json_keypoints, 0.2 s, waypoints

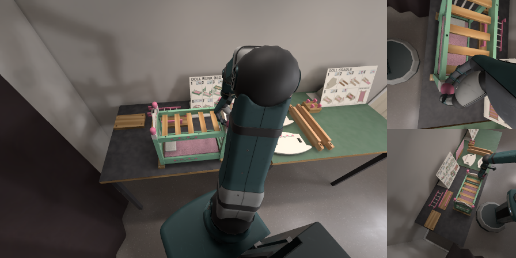R 385 -236 340, -51 -33 -80, 66 44 -60, 23, tips 15 27 124, 21 65 126, 4 65 125. Base. Camera 9 139 895, 57 -29 -77, -45 -89 0
{"arm": {"points": [445.5, -197.0, 435.7, 370.4, -245.9, 353.1, 398.8, -226.9, 327.1], "thumb": [15.2, 27.2, 124.3], "index": [21.2, 65.3, 125.6], "middle": [3.6, 65.0, 125.1]}, "base": [0.0, 0.0, 0.000]}

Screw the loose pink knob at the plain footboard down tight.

{"arm": {"points": [452.4, -266.2, 435.6, 375.1, -234.6, 348.3, 395.6, -242.9, 331.6], "thumb": [16.9, 42.2, 120.2], "index": [20.3, 55.9, 123.0], "middle": [4.0, 60.4, 123.3]}, "base": [0.1, 0.0, -0.001]}
